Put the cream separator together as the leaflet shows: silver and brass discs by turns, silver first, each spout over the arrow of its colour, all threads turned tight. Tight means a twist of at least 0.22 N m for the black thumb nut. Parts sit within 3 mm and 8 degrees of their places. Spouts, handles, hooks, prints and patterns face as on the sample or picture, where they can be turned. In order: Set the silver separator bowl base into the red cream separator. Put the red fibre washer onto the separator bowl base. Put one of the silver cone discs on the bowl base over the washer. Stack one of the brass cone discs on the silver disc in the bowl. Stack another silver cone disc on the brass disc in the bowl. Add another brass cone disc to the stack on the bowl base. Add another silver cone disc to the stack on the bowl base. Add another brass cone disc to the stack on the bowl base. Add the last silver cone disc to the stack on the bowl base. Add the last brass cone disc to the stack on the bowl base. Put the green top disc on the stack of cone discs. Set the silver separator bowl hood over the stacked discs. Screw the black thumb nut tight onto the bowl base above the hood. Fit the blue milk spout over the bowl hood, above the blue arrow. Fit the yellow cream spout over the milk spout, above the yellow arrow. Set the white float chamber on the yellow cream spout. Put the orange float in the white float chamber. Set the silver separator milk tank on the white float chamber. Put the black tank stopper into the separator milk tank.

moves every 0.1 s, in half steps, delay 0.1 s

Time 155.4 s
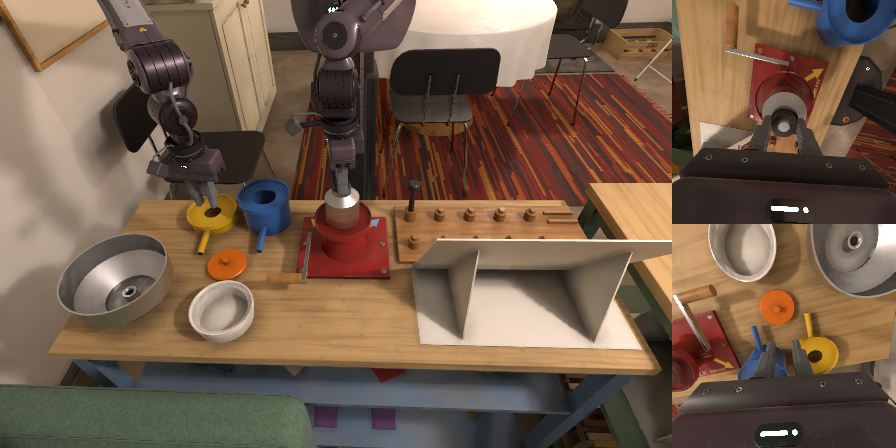C545 R424632401500600500402500519022e388532458 L497626405500600500500500600035e553511433

L502500502500552500500e498506498
L502500502500540500500e502512494
L502500502500534500500
L502500502500534500500
L502500504500534500500
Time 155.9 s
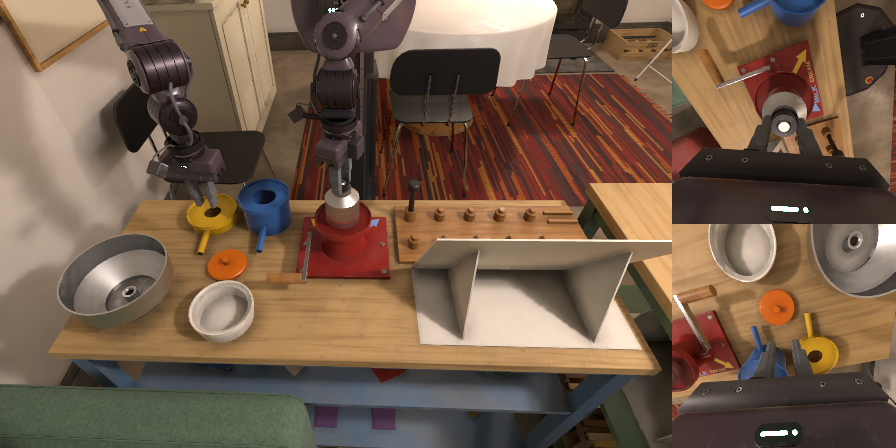C545 R424633401500600500402500519022e388533458 L497626405500600500547500588035e553511433

L500500504500534500500e496506498
L500500502500534500500e500512494
L500500502500532500500
L500500502500526500500
L502498502500490500500
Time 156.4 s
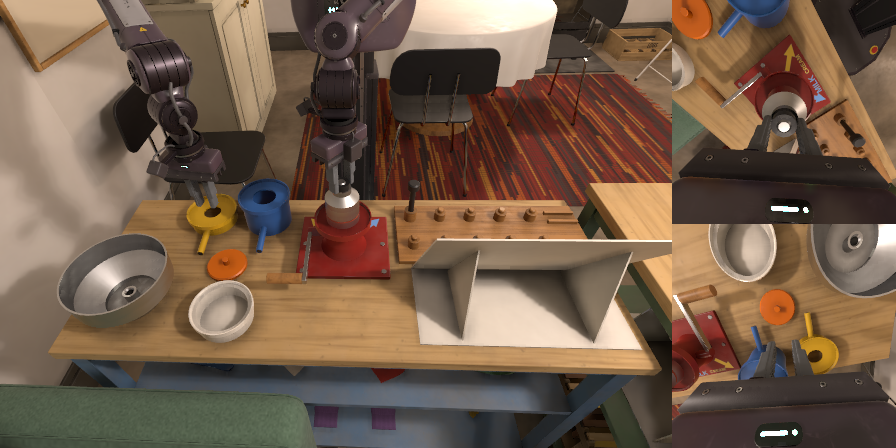C545 R424632401500600500402500519022e388533458 L497626405500600500572500570035e553511433

hold
hold
hold
hold
L502498502498500500520
hold
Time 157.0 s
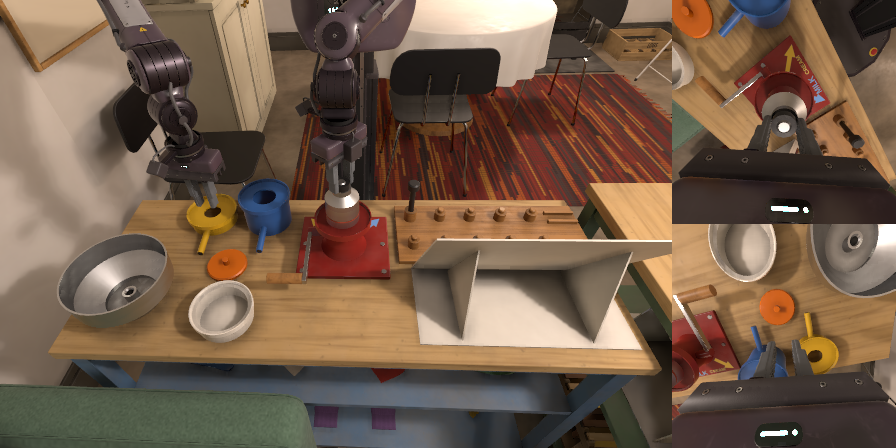C545 R424632401500600500402500519022e388533458 L497626406500600500569500573035e553512432

hold
hold
hold
hold
hold
hold
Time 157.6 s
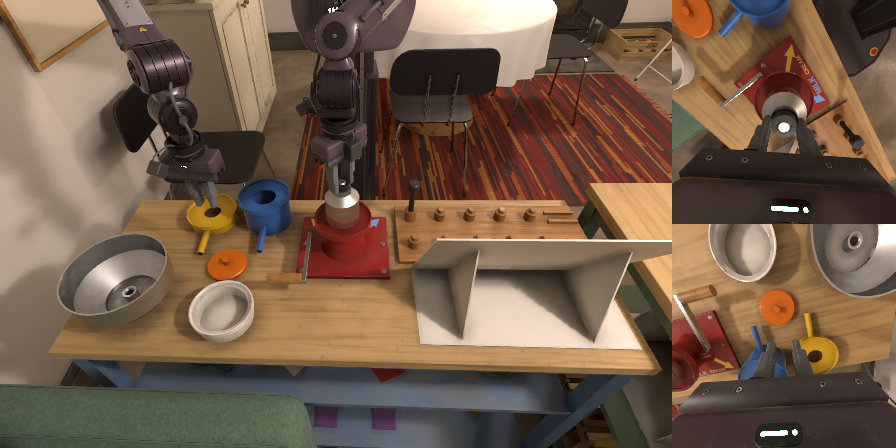C545 R424632401500600500402500519022e388533458 L497626406500600500569500572037e553511433

L502500502500500500500
hold
hold
hold
R523506519 L508472502500496500500
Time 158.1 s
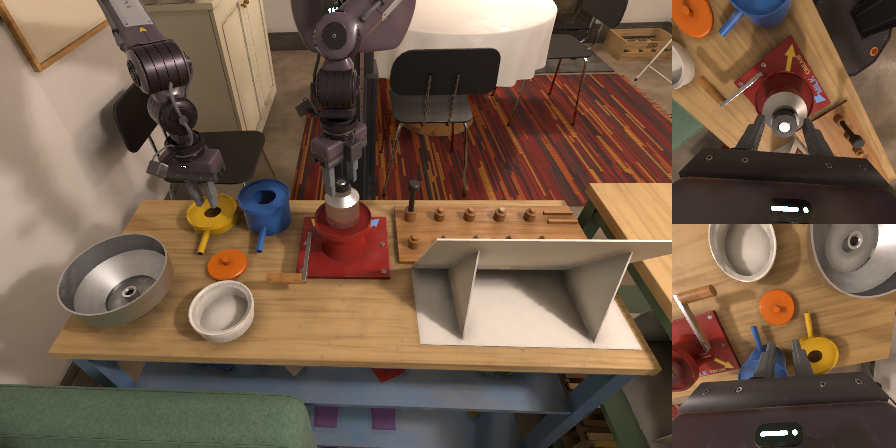C545 R424632401500600500402500519022e388533458 L497626405500600500569500573055e553511432

R550514537 L518452505500488500500
R573522554 L548462508500462500500
R591530565 L581486514500436500500
R599534569 L605510515500418500500
R599532569e534514456 L615524516500410500500
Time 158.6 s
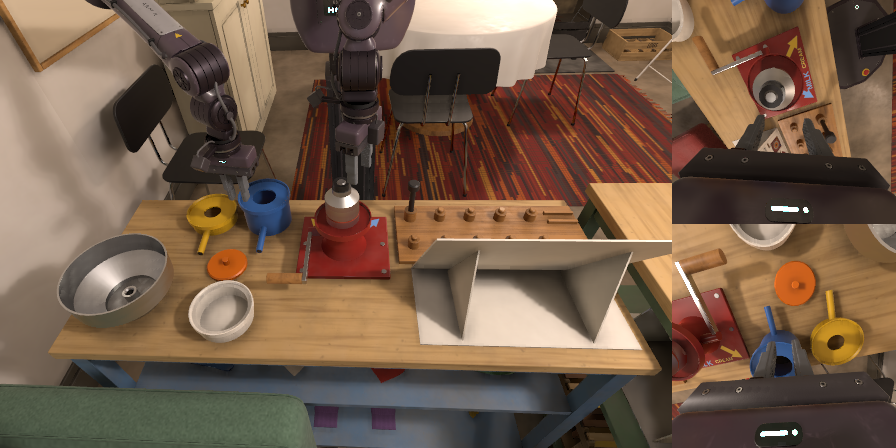C545 R441639413500600499402500519022e390535455 L509620407500600500539500592055e565508434

R589530565e538510454 L617528516500406500500
R575526558 L615526518500406500500e613544516
R552518543 L615526520500406500500
R535510526 L617528518500406500500e612552540
R517504515 L617528518500406500500e604556549
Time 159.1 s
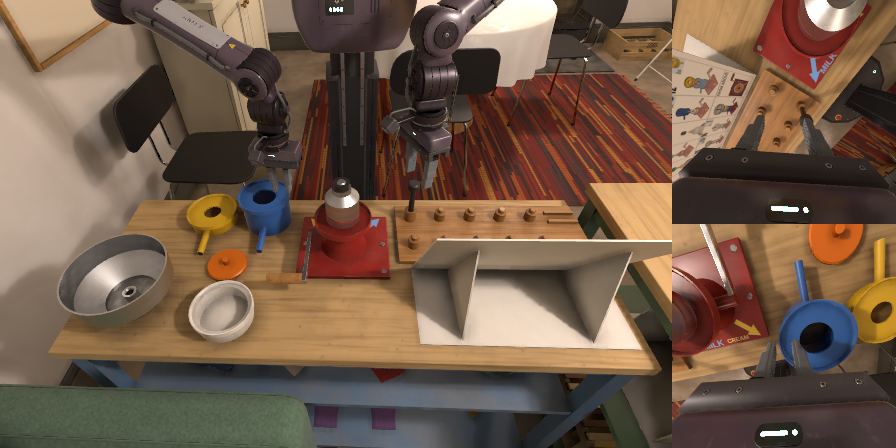C545 R461646427500600499402500519022e399539444 L542627411500600500452500588055e596517438

R506500506 L613526518500408500500e597562559
L601522515500416498500e579552558
L587520512500428498500
R498500500 L562514509500448500500
L540508508500468500500e525526527
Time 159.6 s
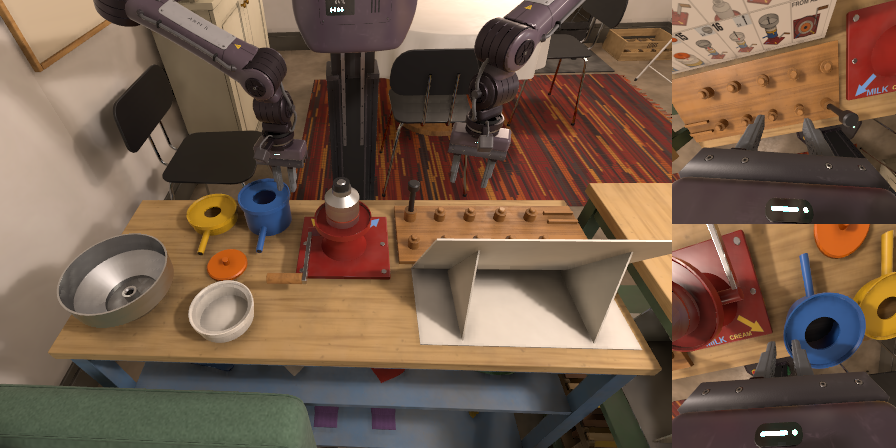C545 R463646428500600500402500519022e401540443 L569634415500600500404500529055e620530454

L518504505500484498500e513520513
L504500500
hold
hold
hold
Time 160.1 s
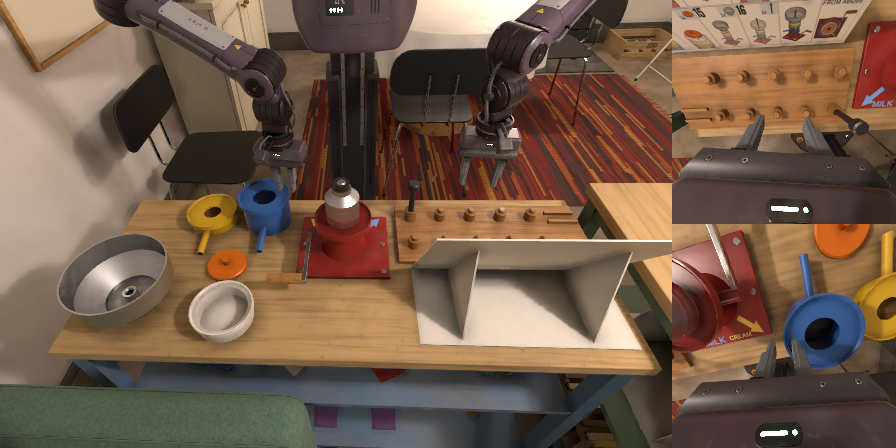C545 R463646428500600500402500519022e401540443 L573635415500600500402500518055e624534458

hold
hold
hold
R496500502 L498498502
L496498502
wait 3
